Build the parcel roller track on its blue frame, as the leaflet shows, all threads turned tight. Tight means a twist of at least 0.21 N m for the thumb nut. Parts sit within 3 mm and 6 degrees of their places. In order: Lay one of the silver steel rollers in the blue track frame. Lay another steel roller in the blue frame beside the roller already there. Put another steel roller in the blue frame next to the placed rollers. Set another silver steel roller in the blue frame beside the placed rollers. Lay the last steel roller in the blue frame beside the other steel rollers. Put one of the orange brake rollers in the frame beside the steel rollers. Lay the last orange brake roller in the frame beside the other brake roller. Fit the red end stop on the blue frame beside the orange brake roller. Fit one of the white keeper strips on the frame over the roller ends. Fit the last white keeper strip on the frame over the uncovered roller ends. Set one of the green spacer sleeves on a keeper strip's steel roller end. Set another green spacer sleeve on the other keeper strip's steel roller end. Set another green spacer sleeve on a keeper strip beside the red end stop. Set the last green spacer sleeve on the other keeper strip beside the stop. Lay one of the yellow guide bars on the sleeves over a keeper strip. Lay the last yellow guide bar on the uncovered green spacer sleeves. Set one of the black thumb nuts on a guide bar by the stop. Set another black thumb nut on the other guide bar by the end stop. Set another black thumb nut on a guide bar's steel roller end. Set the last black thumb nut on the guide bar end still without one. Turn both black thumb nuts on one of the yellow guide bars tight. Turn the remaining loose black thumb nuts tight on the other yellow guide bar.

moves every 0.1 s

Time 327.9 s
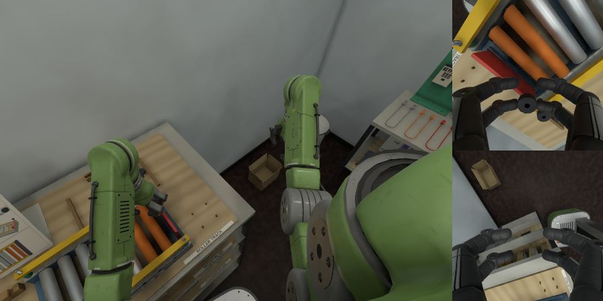C552 R550655373500600500531500405042t519471631i518529631m482529630r482471630e542614299 L443658319499600501401499510022t519519631i518481631m482480631r482520631e448622249 E474552

L544500461r500497499
L543500461
L541499463m500504499
L538499465r500496499
L530500472
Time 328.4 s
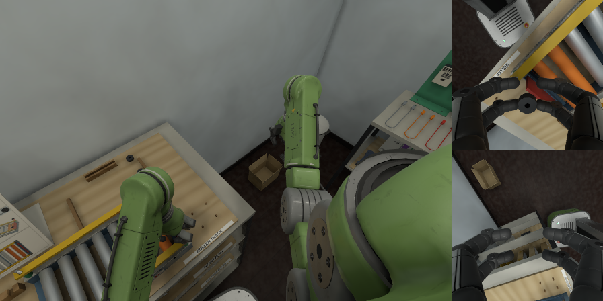C552 R549655373500600500531500405042t519471631i518529631m482529630r482471630e542614300 L464658301499600500401499510022t519519631i518481631m482480631r482520631e451623231 E474552

L520500480
L511500489m500505498
hold
hold
hold
